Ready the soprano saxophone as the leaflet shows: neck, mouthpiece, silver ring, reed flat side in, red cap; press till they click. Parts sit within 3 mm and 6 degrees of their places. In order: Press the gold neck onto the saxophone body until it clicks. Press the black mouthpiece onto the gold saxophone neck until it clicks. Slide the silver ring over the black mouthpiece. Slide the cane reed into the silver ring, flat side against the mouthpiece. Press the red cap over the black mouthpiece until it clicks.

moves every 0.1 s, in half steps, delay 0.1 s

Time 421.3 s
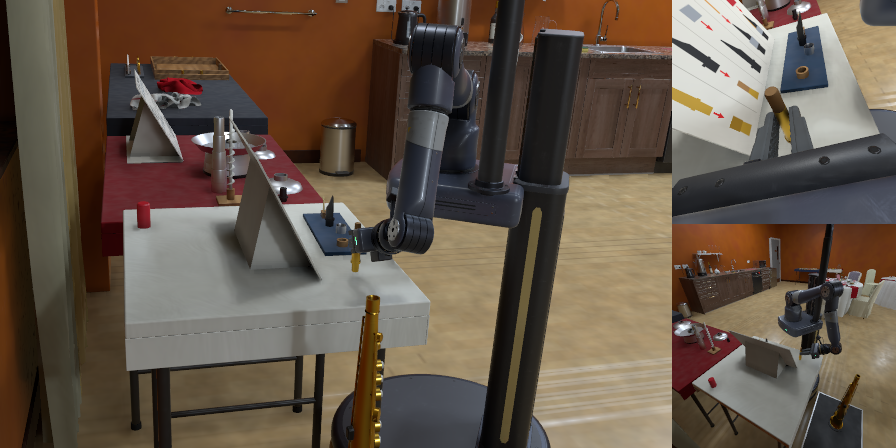C519 R520641625462542582591500542015e550537604

hold
hold
R499500504
hold
hold
R499498502
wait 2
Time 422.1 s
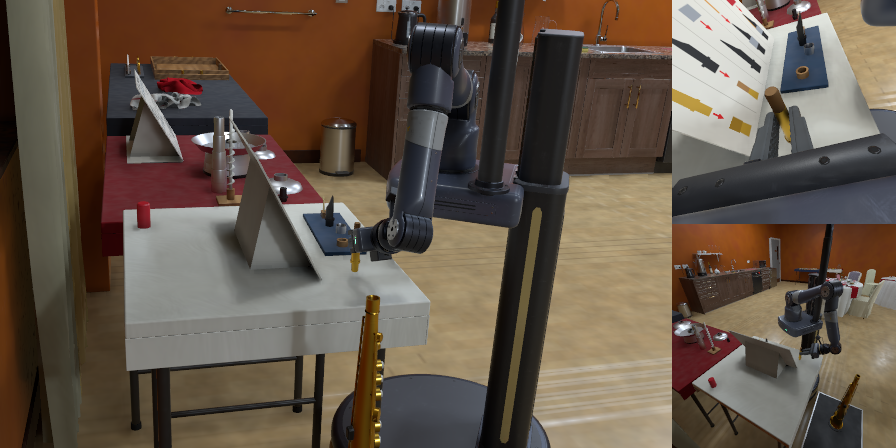C519 R519641625462542582591500542015e550537605

R501502502
R501506502
R500508500
R500508500
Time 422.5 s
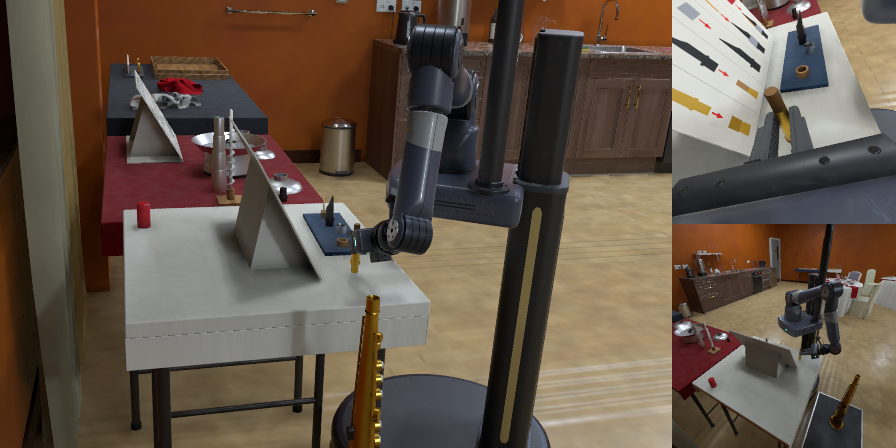C519 R519642625462542582591500542015e550538604

R501510502
R501510502
R499508502
R499508502
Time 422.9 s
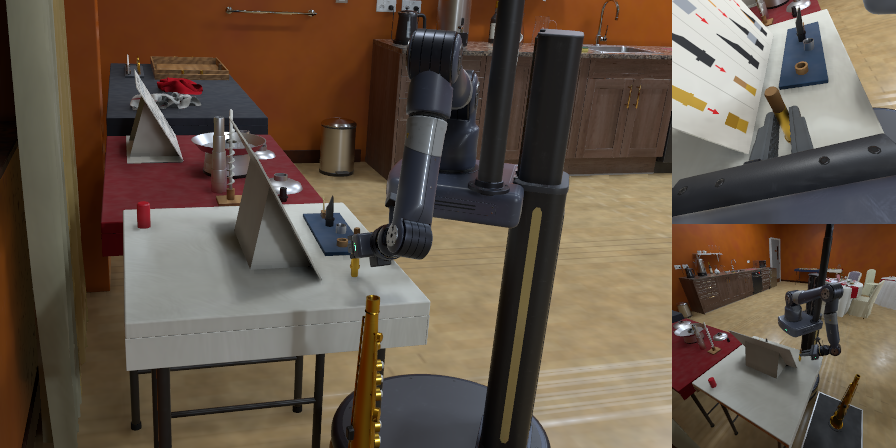C519 R519644625462541583591500542015e550540603

R501498502
hold
hold
hold
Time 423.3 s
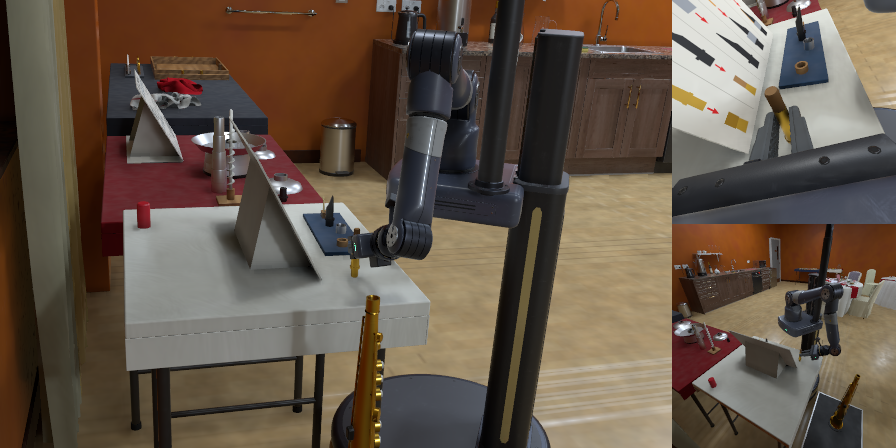C519 R519644625462542582591500542015e550540603

hold
hold
R501500502500500500520
hold
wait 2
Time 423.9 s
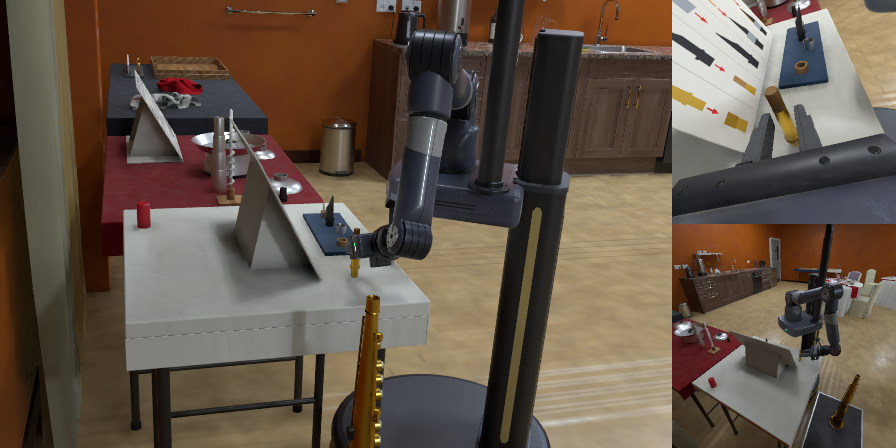C519 R519644625462542582591500542035e550540603

hold
hold
hold
hold
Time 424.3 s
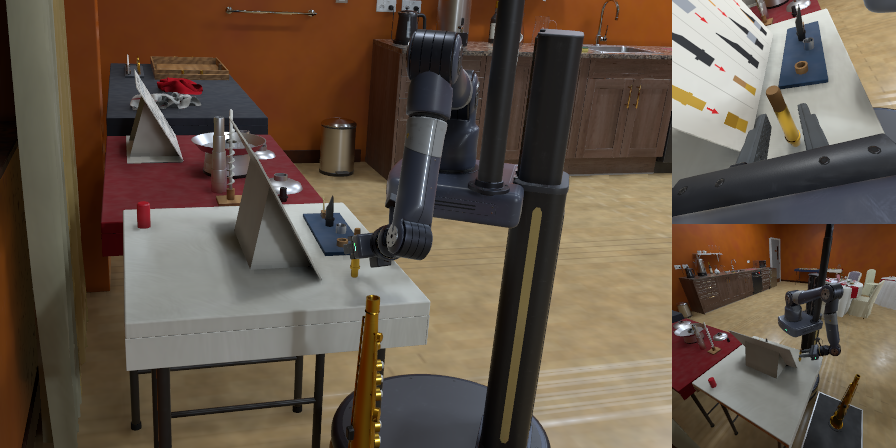C519 R519644625462542582591500542035e550540603

hold
hold
hold
hold
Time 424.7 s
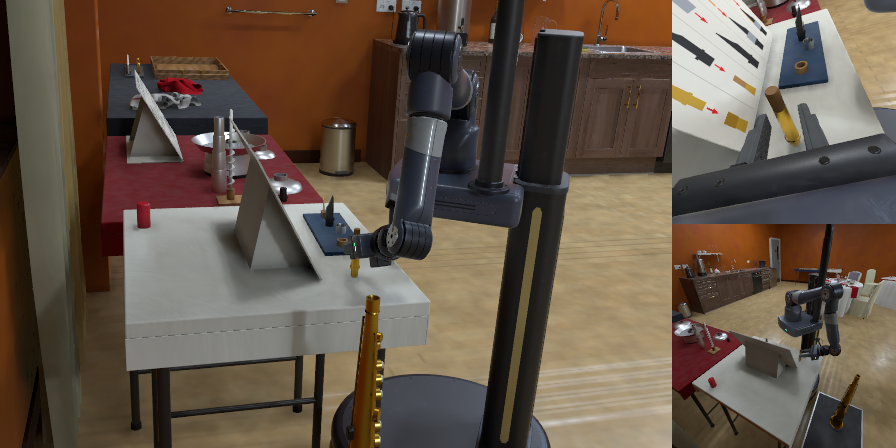C519 R519644625462542582591500542035e550540603

hold
hold
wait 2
R497480503491494490500
R497462503480488481500
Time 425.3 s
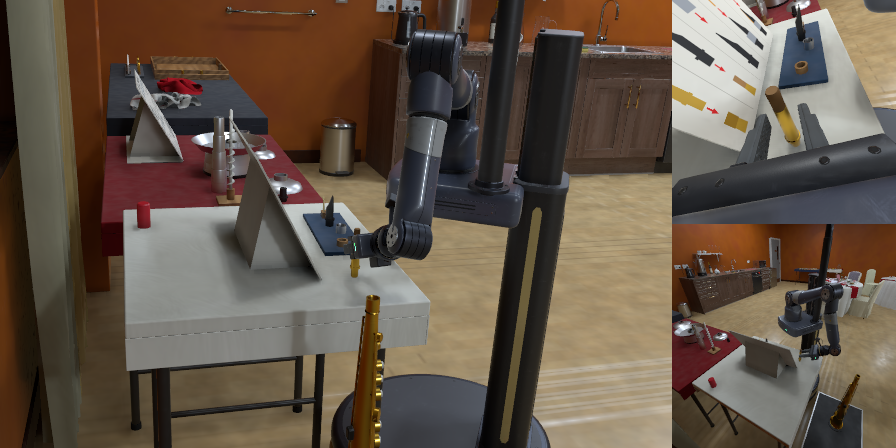C519 R519643625461545581590499544035e550537605

R497456503474484477500
R497462503474484477500
R499464502474486477500
R499466502474486477500
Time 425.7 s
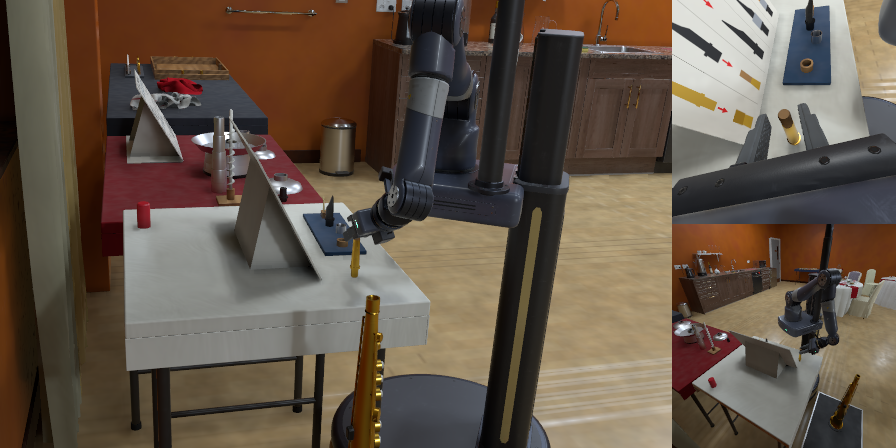C519 R519634625463566565583493555035e550517616

R499470502475486478500
R500472500475486478500
R500474500474486477500
R501476502474486477500
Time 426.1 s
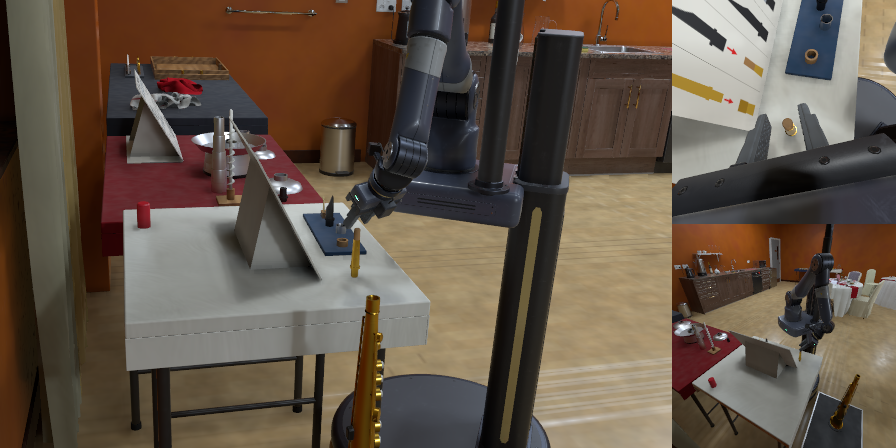C519 R519629625468581549576492564035e550502629

R501480502477486478500
R502482499477486478500
R502484499475486478500
R502486501474486477500
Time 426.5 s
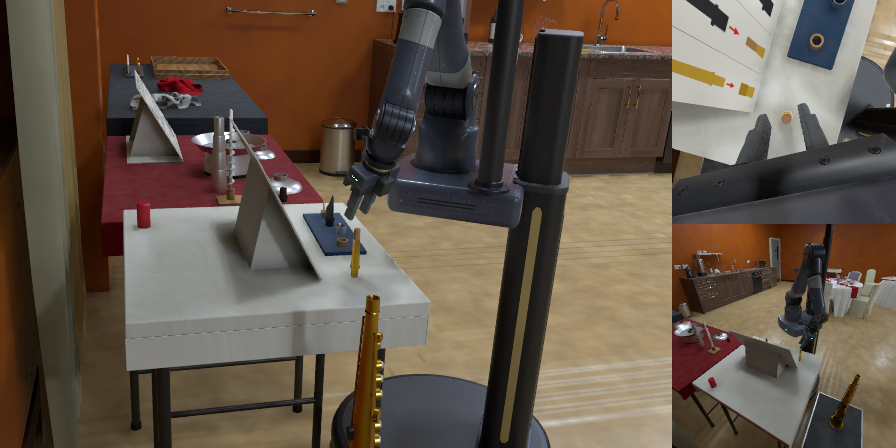C519 R519624625478593530567492573035e549493642

R502490501474486477500
R502492501474484477500
R502494501475484478500
R502496499477486480500
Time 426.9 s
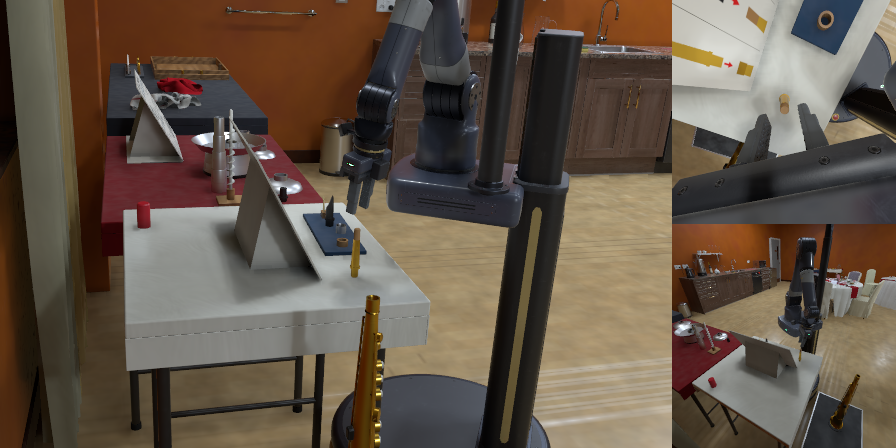C519 R519622625494600507556498583035e546489652

R502498501486492488500
R502498501494496495500
hold
hold
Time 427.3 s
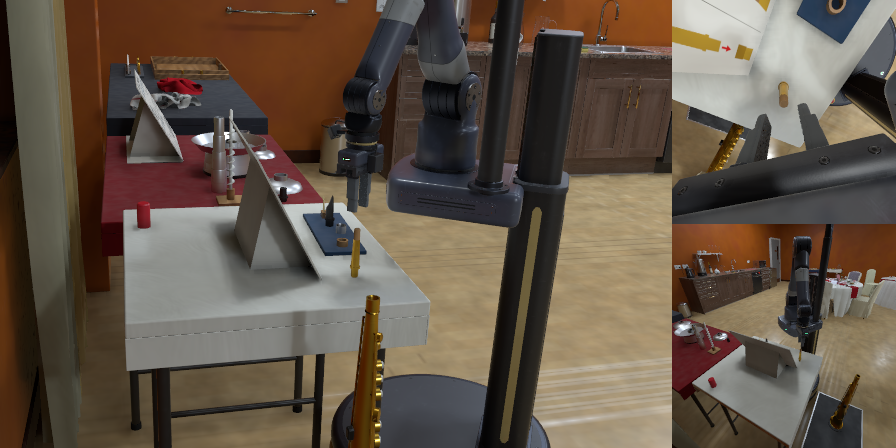C519 R519622625500600500553500585035e545489654

hold
hold
hold
R503500503
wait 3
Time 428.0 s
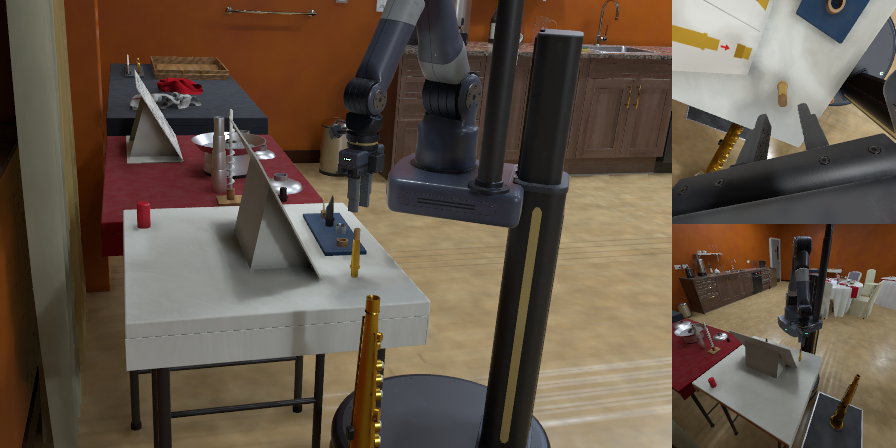C519 R520622625500600500553500585035e545489654

R500516500
R500536500
R502552499
R502558499
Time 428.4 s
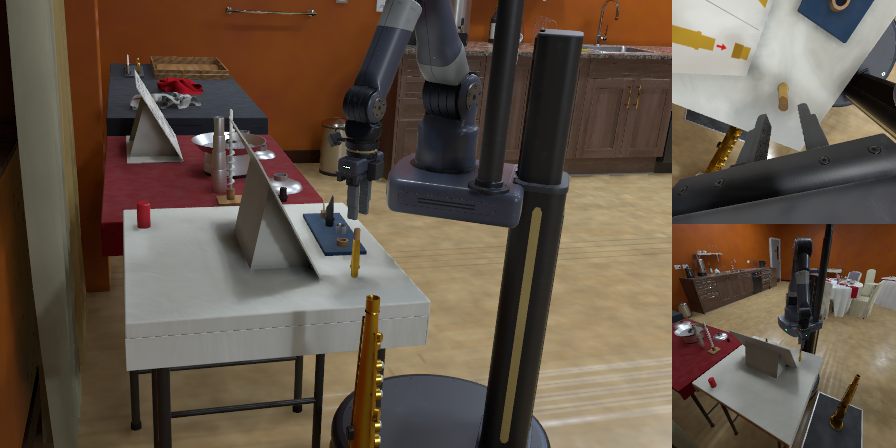C519 R520631624500600501553499585035e541493649

R500552500
R501540502
R501526502
R501514502
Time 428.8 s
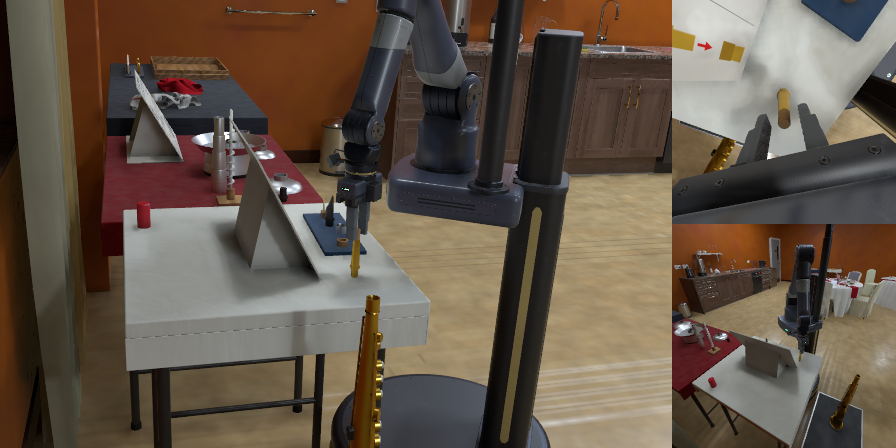C519 R520639624500600501553500585035e535499642

hold
R501500502
R501500502500500500465
hold
